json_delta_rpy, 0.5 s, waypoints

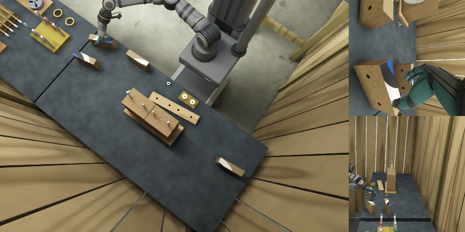R 369 -511 118, 27 -46 -85, 85 53 -2, 54, tips 13 6 105, 18 73 105, 3 73 105. Base. Camera 665 227 1296, -16 -11 -98, -60 80 0

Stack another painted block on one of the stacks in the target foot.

{"arm": {"position": {"x": -3.0, "y": -21.1, "z": -13.0}, "rotation": {"roll": 2.1, "pitch": -0.1, "yaw": -6.2}, "thumb": {"thumb_x": 0.0, "thumb_y": 0.3, "thumb_z": 0.0}, "index": {"index_x": 0.0, "index_y": 0.8, "index_z": 0.4}}, "base": {"forward": 0.1, "left": -0.1, "turn_left": 0.0}}
